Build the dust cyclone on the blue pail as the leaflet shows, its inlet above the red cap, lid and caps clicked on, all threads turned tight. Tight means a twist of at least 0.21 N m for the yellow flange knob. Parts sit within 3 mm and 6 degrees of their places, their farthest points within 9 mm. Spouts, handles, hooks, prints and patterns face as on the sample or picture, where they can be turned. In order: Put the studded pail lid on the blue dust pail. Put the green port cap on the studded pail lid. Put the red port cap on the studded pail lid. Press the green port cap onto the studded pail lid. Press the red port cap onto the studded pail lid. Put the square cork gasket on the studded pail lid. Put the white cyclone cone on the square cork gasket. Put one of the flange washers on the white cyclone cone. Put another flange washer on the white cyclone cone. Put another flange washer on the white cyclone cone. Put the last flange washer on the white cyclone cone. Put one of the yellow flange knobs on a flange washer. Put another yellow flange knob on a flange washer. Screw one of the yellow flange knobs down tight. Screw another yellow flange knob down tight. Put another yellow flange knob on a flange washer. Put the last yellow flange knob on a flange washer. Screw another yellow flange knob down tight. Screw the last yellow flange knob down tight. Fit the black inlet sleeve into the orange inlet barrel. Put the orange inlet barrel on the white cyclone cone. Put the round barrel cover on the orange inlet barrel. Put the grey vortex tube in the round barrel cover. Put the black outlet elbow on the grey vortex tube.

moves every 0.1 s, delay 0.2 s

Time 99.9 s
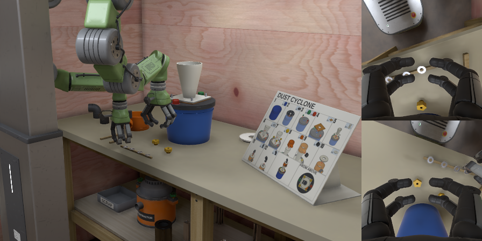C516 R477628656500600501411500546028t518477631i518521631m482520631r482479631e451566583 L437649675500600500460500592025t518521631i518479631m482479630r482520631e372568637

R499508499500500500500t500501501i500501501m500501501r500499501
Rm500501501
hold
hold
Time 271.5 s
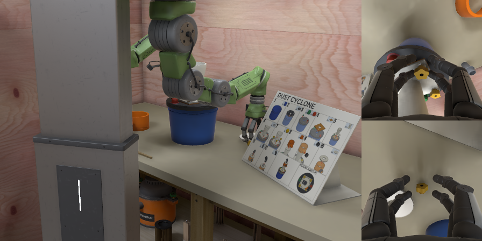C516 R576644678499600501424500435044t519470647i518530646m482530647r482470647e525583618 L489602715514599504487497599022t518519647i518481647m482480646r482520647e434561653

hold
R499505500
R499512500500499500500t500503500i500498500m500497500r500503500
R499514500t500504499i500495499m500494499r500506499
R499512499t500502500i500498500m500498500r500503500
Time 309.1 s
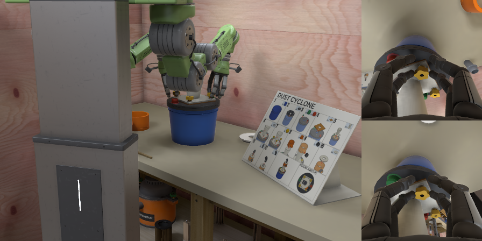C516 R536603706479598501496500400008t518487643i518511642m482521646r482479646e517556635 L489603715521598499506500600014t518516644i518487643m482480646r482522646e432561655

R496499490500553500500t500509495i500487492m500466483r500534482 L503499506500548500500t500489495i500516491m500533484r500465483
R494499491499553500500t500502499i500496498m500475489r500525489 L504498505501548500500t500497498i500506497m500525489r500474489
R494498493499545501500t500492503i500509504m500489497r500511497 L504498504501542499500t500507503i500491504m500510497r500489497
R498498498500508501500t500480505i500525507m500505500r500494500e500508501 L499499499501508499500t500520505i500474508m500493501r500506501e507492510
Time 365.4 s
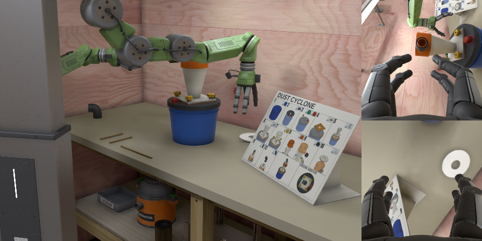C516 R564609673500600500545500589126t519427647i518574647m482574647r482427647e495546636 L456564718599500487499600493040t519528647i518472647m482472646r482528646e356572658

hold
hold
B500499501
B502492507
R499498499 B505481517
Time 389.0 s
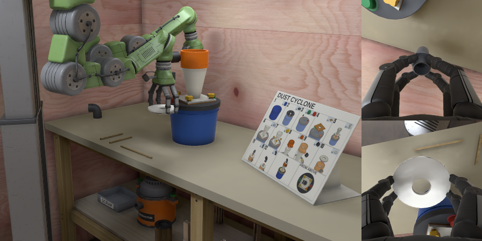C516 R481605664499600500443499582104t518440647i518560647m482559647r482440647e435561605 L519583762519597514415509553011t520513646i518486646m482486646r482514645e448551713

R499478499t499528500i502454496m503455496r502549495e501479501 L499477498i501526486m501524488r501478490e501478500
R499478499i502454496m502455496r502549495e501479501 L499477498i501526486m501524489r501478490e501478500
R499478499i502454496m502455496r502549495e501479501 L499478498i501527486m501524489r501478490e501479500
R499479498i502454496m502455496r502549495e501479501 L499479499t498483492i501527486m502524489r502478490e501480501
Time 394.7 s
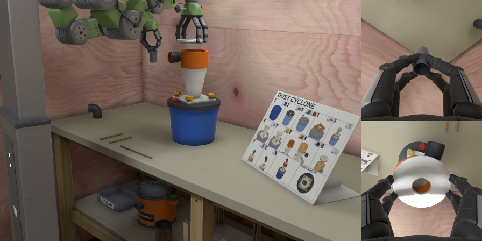C516 R512547712499600499433499574104t519440647i518560647m482559647r482440647e470508652 L464563798513597519403509521012t519514646i518486646m482486646r482514645e414531727

Ri502455496m502455496r502549495 Li503527485m503524488r503479490
R498499498i502455496m502455496r502549495 Li503527485m503524488r503479490
Ri502455496m502455496r502549495 Li503527485m503524488r503479490
Ri502455496m502455496r502549495 Li503527485m503524488r503479490
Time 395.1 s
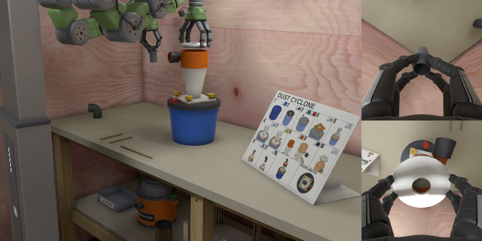C516 R514549711499600500433500574104t519440647i518560647m482559647r482440647e471510651 L464563798513597519403509521012t519514646i518486646m482486646r482514645e414531728

Ri502455496m502455496r502549495 Li503527485m503524488r503479490
Ri502455496m502455496r502549495 Li503527485m503524488r503479490
R499499497i502455496m502455496r502549495 Li503527485m503524488r503479490
Ri502455496m502455496r502549495 Li503527485m503524488r503479490
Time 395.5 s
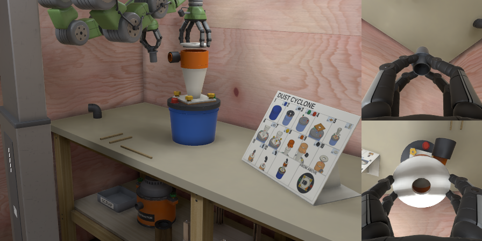C516 R514549711499600499433500574104t519440647i518560647m482559647r482440647e471510651 L464563798513597519403509521012t519514646i518486646m482486646r482514645e414531728

Rt498529500i502455496m502455496r502549495 Li503527485m503524488r503479490
Ri502455496m502455496r502549495 Li503527485m503524488r503479490
Ri502455496m502455496r502549495 Li503527485m503524488r503479490
Ri502455496m502455496r502549495 Li503527485m503524488r503479490
R499502498i502455496m502455496r502549495 Li503527485m503524488r503479490
R499505498501500499500i502455496m502455496r502549495 Li503527485m503524488r503479490
R499506498i502455496m502455496r502549495 Lt498482491i503527485m503524489r503479490
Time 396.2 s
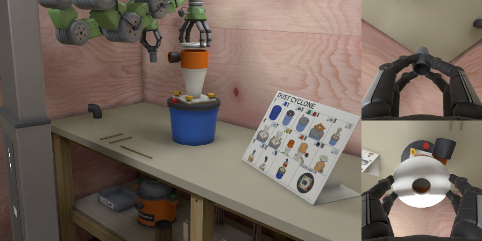C516 R514550711499600500433500574104t519440647i518560647m482559647r482440647e471510651 L464563798513597519403509521012t519514646i518486646m482486646r482514645e414531728

R499504498i502455496m502455496r502549495 Li503527485m503524489r503479490
R499503498i502455496m502455496r502549495 Li503527485m503524488r503479490
R499503498i502455496m502455496r502549495 Li503527485m503524488r503479490
R499504498i502455496m502455496r502549495 Li503527485m503524489r503479491
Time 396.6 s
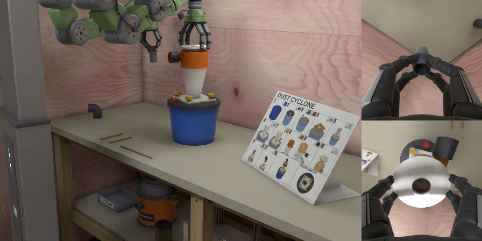C516 R513552711500600500433500574104t519440647i518560647m482559647r482440647e470513650 L464563798513597519403509521012t519514646i518486646m482486646r482514645e414531728

R499505498i502455496m502455496r502549495 Li503527485m503524489r503479491
R499508498i502455496m502455496r502549495 Li503527485m503524489r503479491
R499513497i502455496m502455496r502549495 Li503527485m503524489r503479490
R499517497i502455496m502456496r502549495 Li503527485m503524489r503479490
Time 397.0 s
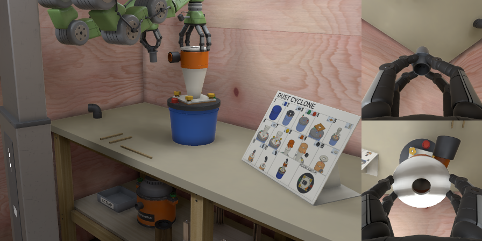C516 R514554711500600501433500574104t518440647i518560647m482559647r482440647e470515650 L464563798513597519403509521012t519514646i518486646m482486646r482514645e414531728

R499519497i502455496m502456496r502549495 Li503527485m503524489r503479490
R499519498t500530500i500454496m500455496r500547496 Li503527485m503524488r503479490
Li503527485m503524489r503479491
Li503527485m503524489r503479491
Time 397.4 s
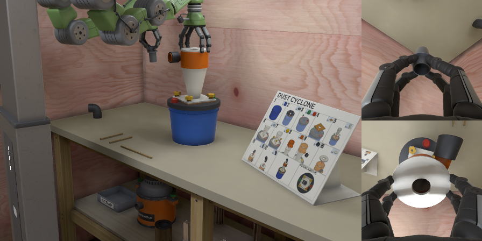C516 R513555711501600501433500574104t519439647i518559647m482558647r482440647e470516650 L463563798513597519403509521012t519514646i518486646m482486646r482514645e414531728

R499519497 Li503527485m503524489r503479491
Li503527485m503524489r503479490
R499518497t499522502i500465500m500466500r500536500 Li503527485m503524489r503479490
R499511497499500501500t500508501i500488501m500488501r500512501 L505496498500501500500i503527485m503524489r503479490
R499504497500500500500t500499500i500501500m500501500r500499500 L511492495500502499500i503527485m503524489r503479491
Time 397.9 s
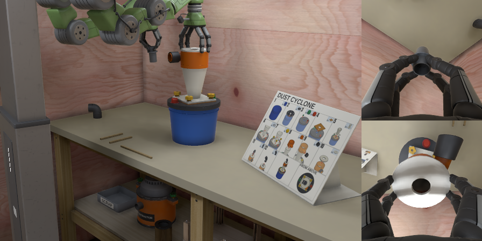C516 R514555711501600501433500574104t519439647i518559647m482558647r482440647e470516651 L464563798513597519403509521012t519514646i518486646m482486646r482514645e414531728

R499502497t500499500i500501500m500501500r500499500 L520485489500504499500i503527485m503524489r503479491
R499500497t500498500i500501500m500501500r500499500 L527479482500506499500i503527485m503524489r503479491
R499494497t500498501i500501501m500502501r500498501 L531474476500507499500i503527485m503524489r503479490
R498488497t500495500i500505501m500505501r500495501 L534473471500509499500i503527485m503524489r503479490
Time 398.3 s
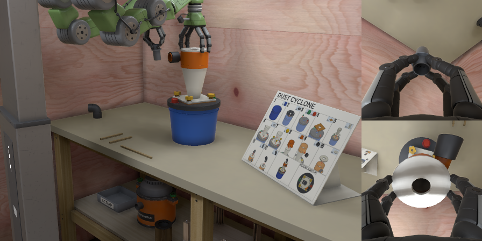C516 R514555711501600501433500574110t520436646i518562646m482561647r482437647e470516650 L472558794515597518404510526012t519514646i518486646m482486646r482514645e417527727

R499480497t499492500i500512500m500511500r500490500 L534473468500511500500i503527485m503524489r503479490
R500478497t499491500m500511500 L533475465499511500500i503527485m503524489r503479491
R503484496t499494500 L531476463500511500500i503527485m503524489r503479491
R508492493501501500500i500501500m500502500r500498500 L529477461500512500500i503527485m503524489r503479491e517486488
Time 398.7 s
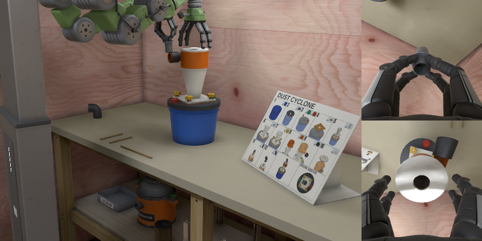C516 R514548711501600501433500574126t519428647i518573647m482572647r482428647e470510650 L487547781518597515409511540012t519514646i518486646m482486646r482514645e425518723

R518497487501502501500 L527480459500513501500i503527485m503524489r503479491e517489487
R529498481501503501500 L526481457500513501500i503527485m503524489r503479490
R538498476502504500500 L523482455500513501500i503527485m503524489r503479490
R544499473502505500500 L520484452500513502500i503527485m503524489r503479490
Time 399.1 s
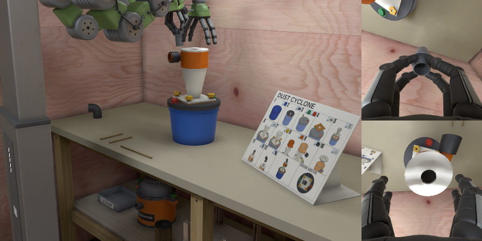C516 R521546706500600502435498576126t518425647i518574646m482573647r482426647e474508648 L499538764520597512418509557012t519514646i518486646m482486646r482514645e431513716

R545500472501506500500 L517486450500513502500t498481490i503529483m503525487r503477489
R544500473500506499500 L514488450500513502500t498480490i503530482m503527486r503475488
R541500475499505499500 L510490449500514502500t498478489i503532481m503529485r503474487
R535500479499504499500e524495497 L506492448500513502500t498476487i503535478m503532482r503470484
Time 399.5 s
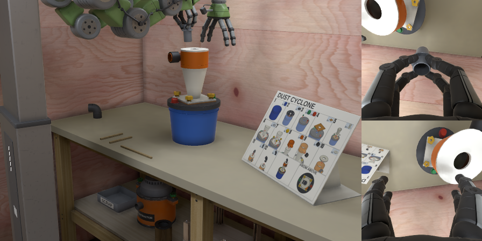C516 R541546695500600503441497581126t518425647i518574646m482573647r482426647e486506644 L508532743519598509431507572012t519514646i518486646m482486646r482514645e435507707

R524500485499502499500e518498499 L503496448500513502500t498475486i503536476m503533481r503469483
R514500491499501498500 L500499449499512503500i503536476m503533481r503469483
R505499495 L497502453499511503500i503536476m503533481r503469483
L495505460499509502500i503536476m503533481r503469483
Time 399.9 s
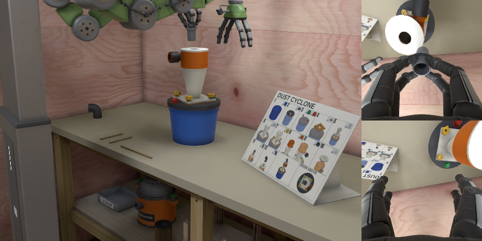C516 R554547688500600501445499583126t518425647i518574646m482573647r482426647e493504642 L510530721517598506446504584011t519513646i518486646m482486646r482513645e434505696

L495507473500506502500i503536476m503533481r503470483
R497499500500500500500 L497507485500504501500i503536476m503533481r503470483
L498505494i503536476m503533481r503470483
L499502499499500501500i503536476m503533481r503470484
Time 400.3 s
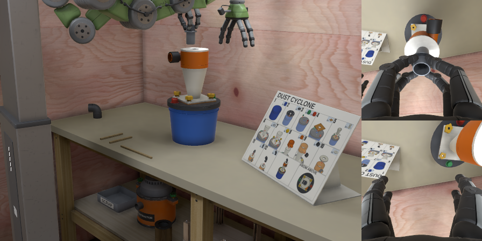C516 R554546688501600501445499583126t518425647i518574646m482573647r482426647e493505642 L509533708515599505454503589011t519513646i518486646m482486646r482513645e432507690

Li503536476m503533481r503470484
L498499500i503537476m503533481r503470484
Li503537476m503533481r503470484
Li503537476m503533481r503470484
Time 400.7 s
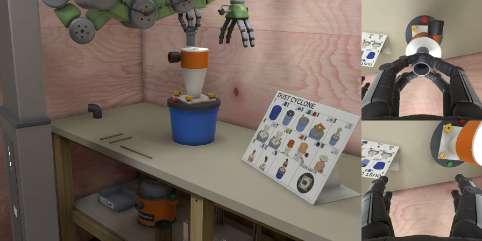C516 R554547688501600501445499583126t518425647i518574646m482573647r482426647e493505642 L509534708514599504454503589011t519513646i518486646m482486646r482513645e432507690

R497499499 Li503537476m503533481r503470484
R496499500 L497500500i503537476m503533481r503470484
R496499501 Li503537476m503533481r503470484
Li503537476m503533481r503470484
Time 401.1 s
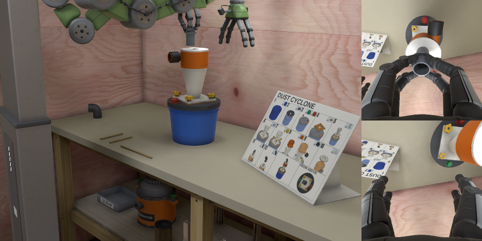C516 R554546688501600501445499583126t518425647i518574646m482573647r482426647e493505642 L508533708514599504454503589011t519513646i518486646m482486646r482513645e432507690

Li503537476m503533481r503470484
Li503537476m503533481r503470484
L499499500i503537476m503533481r503470484
L503501502i503537476m503533481r503470484
L507503505i503537476m503533481r503470484
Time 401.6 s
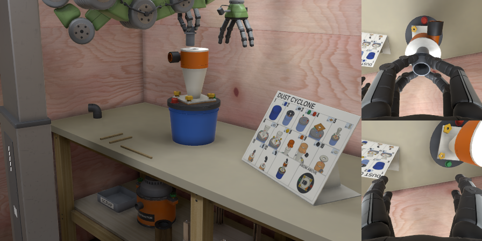C516 R554546689501600501445499583126t518425647i518574646m482573647r482426647e493505642 L509534708514599504454503589011t519513646i518486646m482486646r482513645e432507690

Re502498501 L508504506499500500500i503537476m503533481r503470484e513505507
L507503506i503537476m503533481r503470484
L504503503i503537476m503533481r503470484
L500503500i503537476m503533481r503470484
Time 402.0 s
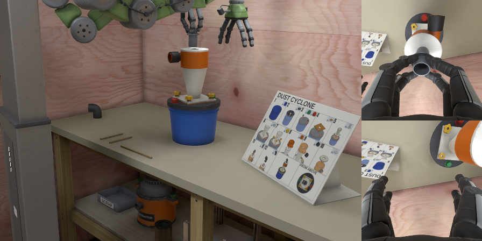C516 R554546689501600501445499583126t518425647i518574646m482573647r482426647e493504642 L512535710514599503455504589011t519513646i518486646m482486646r482513645e435508692

L498504499i503537476m503533481r503470484
L497504499i503537476m503533481r503470484
L498504499i503537476m503533481r503470484
L499505500i503537476m503533481r503470484
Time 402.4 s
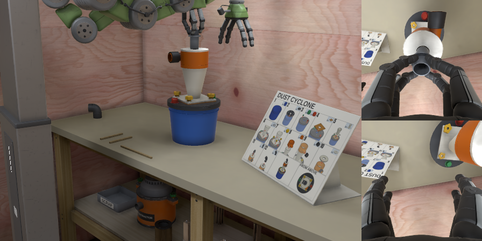C516 R554546689501600501445499583126t518425647i518574646m482573647r482426647e493504642 L513537710514599503454504589011t519513646i518486646m482486646r482513645e436510692

L499512500i503537476m503533481r503470484
L498518500i503537476m503533481r503470484
L498521500i503537476m503533481r503470484
L498521500i503537476m503533481r503470484
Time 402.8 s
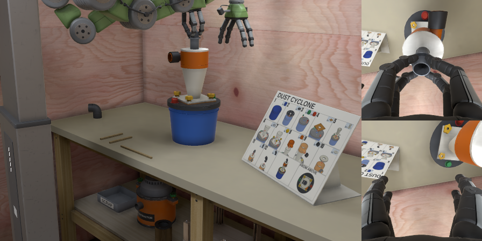C516 R554546689501600501445499583126t518425647i518574646m482573647r482426647e493504642 L513540710515599503455504589011t519513646i518486646m482486645r482513645e436512692

L498522500i503537476m503533481r503470484
L498522499i503537476m503533481r503470484
L498522499i503537476m503533481r503470484e498510500
L498520500i503537476m503533481r503470484e497509500
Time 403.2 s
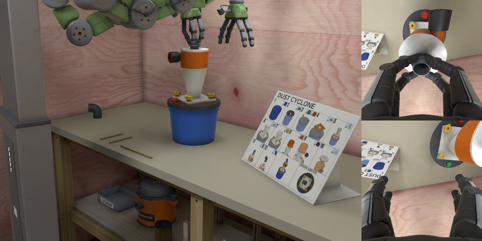C516 R554546689501600501445499583126t518425647i518574646m482573647r482426647e493504642 L513548711515599503454504589011t519513646i518486646m482486645r482513645e435519692

Re501499501 L497515499t500476487i500534480m500534480r500467481e500509501
hold
L499515500
hold
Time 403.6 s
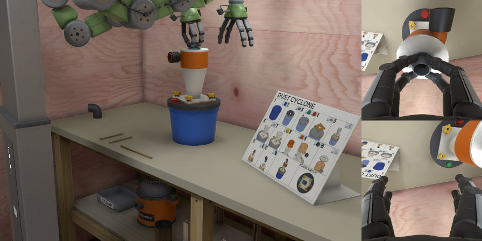C516 R553546688501600502445499583126t518425647i518574646m482573647r482426647e493504642 L513550711516599503455505589010t520512645i518486645m482486645r482513645e435520692

hold
L497509499500500501500t498485493i500525488m500525488r500476489
L497503499500500500500t499496498i500508497m500508497r500492497
L498502499t500501500i500499500m500499500r500500501
L497500499t500501500i500499500m500499500r500501500
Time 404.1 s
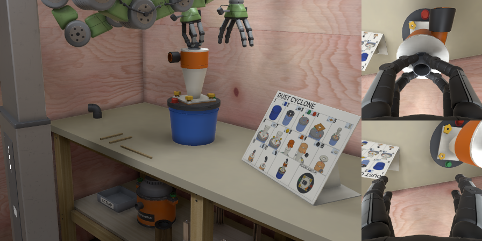C516 R553546688501600502445499583126t518425647i518574646m482573647r482426647e493504642 L513550710516599503455505589007t521510644i518486645m482487645r482514645e435520692

L497495498t499502500i500498500m500499500r500501500
L497488499t499502500i500498500m500499500r500502500
L497476500t499507500i500494500m500494500r500506500
L496470503500498499500t498505500i500496500m500497500r500503500
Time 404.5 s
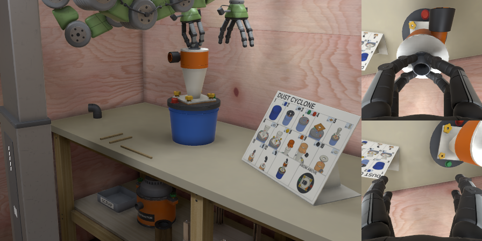C516 R554546689501600501445499583126t518425647i518574646m482573647r482426647e493504642 L513550710516599503454505589012t521512645i518484646m482484646r482516646e434519692

L491475514500493499500t498510501i500492500m500492500r500508500
L485486526500487499500t499513502i500489501m500488501r500512501
L478499537499482499500t499517502i500484501m500484501r500517501
L472511542498479500500t500514501m500486501
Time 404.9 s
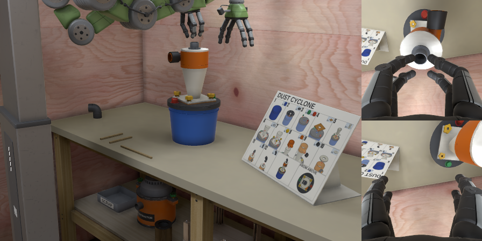C516 R554546688501600501445499583126t518425647i518574646m482573647r482426647e493504642 L511539713516599503451505587025t519520645i518479646m482479646r482521646e434512693

L469518541498477500500
L468522539498477500500
L467524536498477500500i500498500
L466525534498478501500
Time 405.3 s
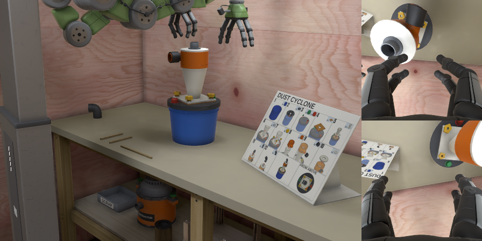C516 R554546689501600501445499583126t518425647i518574646m482573647r482426647e493504642 L501543730516599506427508568057t519537647i518464647m482463647r482537647e426514699

L465526533498478501500
L466526532498478501500
L465526531498478502500
L464526530499478502500
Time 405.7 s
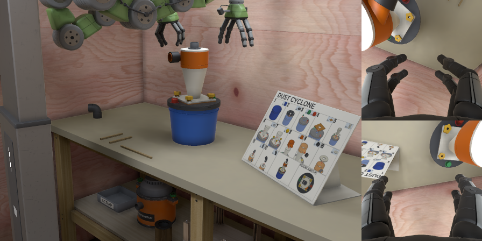C516 R553546689501600501445499583126t518425647i518574646m482573647r482426647e493504642 L487554746513599507408509539060t519538647i518462647m482462647r482538647e417520703

L463526529499478502500
L462527528499478502500
L461527527499478502500
L461527526499478502500
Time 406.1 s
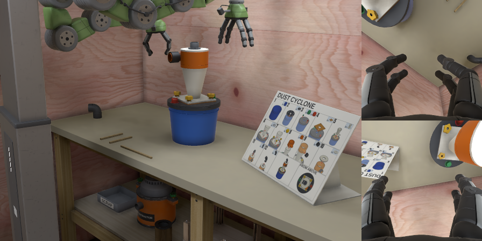C516 R554546689501600501445499583126t518425647i518574646m482573647r482426647e493504642 L469567762507599508400507502060t519538647i518462647m482462647r482538647e408527707

L461526526500478503500
L461526526500478503500
L461526524500479503500
L459526523501479503500
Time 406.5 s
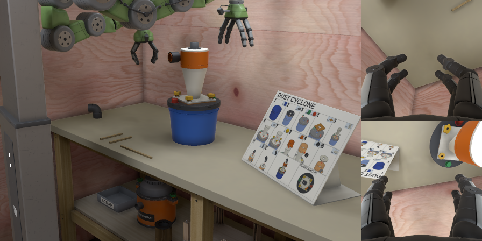C516 R553546689501600501445499583126t518425647i518574646m482573647r482426647e493504642 L454578772502600508404504473060t519538647i518462647m482462647r482538647e404530709

L459525523501479504500
L459525522502479504500
L458525521502479504500
L458525520502479505500
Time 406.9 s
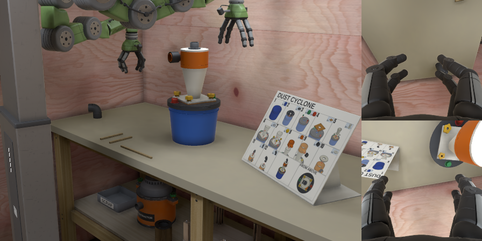C516 R553546689501600501445499583126t518425647i518574646m482573647r482426647e493504642 L434591785494600507420499440060t519538647i518462647m482462647r482538647e398535714

L457525520503479505500
L457525519504480505500
L457525518504481505500
L457525517504481506500
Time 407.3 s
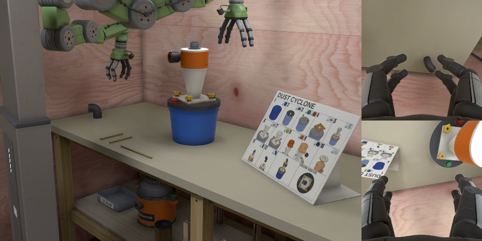C516 R553546689501600501445499583126t518425647i518574646m482573647r482426647e493504642 L416602794485599506443497418060t519538647i518462647m482462647r482538647e394539719

L457526515504482506500
L459527513505483506500
L464529511505486506500
L472529508504490505500
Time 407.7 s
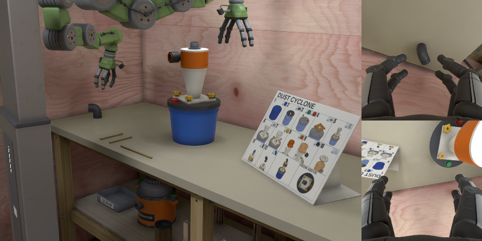C516 R553546689501600501445499583126t518425647i518574646m482573647r482426647e493504642 L399613801477597505465497406060t519538647i518462647m482462647r482538647e392542724

L483523504503494503500
L493515500502498502500
L498507499
hold
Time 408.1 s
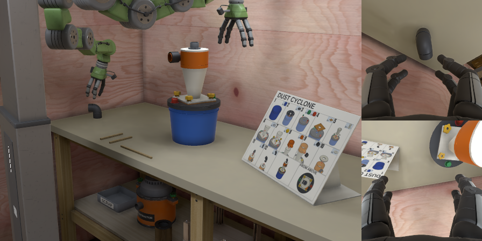C516 R553546689501600501445500583126t518425647i518574646m482573647r482426647e493504642 L386625805469595505482499402060t519538647i518462647m482462647r482538647e389547728

hold
hold
hold
hold
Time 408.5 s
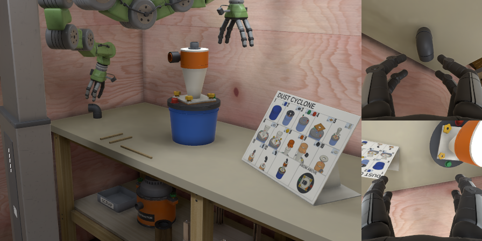C516 R553546689501600501445500583126t518425647i518574646m482573647r482426647e493504642 L386627805468595506482500402060t519538647i518462647m482462647r482538647e389547728

L501499498
L502499498
hold
hold
hold
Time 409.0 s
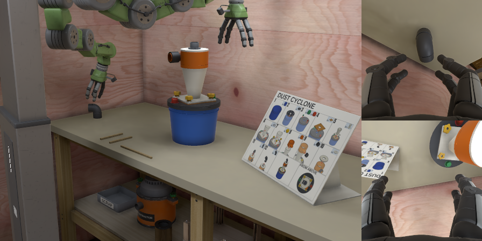C516 R553546689501600501445500583126t518425647i518574646m482573647r482426647e493504642 L386627805468595506482500402060t519538647i518462647m482462647r482538647e389547728

L500503497500496500500
Re501498501 L500508496500493500500e502504506
L500516495500489500500
L500522495500487500500
L500524496500491500500
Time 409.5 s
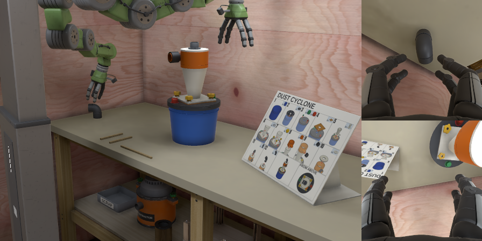C516 R553546689501600501445500583126t518425647i518574646m482573647r482426647e493504642 L386630805468595504489500401060t519538647i518462647m482462647r482538647e390549730

L500523497500496499500t499497500i500503500m500503500r500497500
L499518498t499496499i500506499m500506499r500494499
L499512498501500500500t500498500i500502500m500502500r500498500
L500506498t500495500i500505500m500505500r500495500
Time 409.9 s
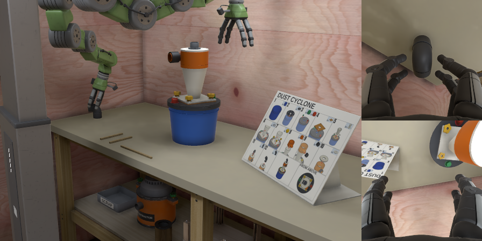C516 R553546689501600501445500583126t518425647i518574646m482573647r482426647e493504642 L386641804468595499501499400057t519537647i518463647m482463647r482537647e391550735

L500501499i500505500m500505500r500495500
Lt500495500r500495500
Lt500495500i500505500m500505500r500495500
Lt500495500i500505500m500505500r500495500
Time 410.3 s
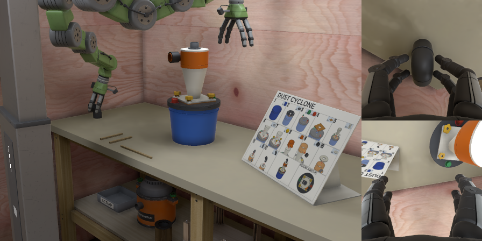C516 R553546689501600501445500583126t518425647i518574646m482573647r482426647e493504642 L386643804468595500501500400048t518532647i518468647m482468647r482532647e391551735

Lt500495500i500505500m500505500r500495500
Lt500499500i500501500m500501500r500499500
Lt500489496i500516495m500516495r500485495
Lt500479492i500530488m500530488r500470488
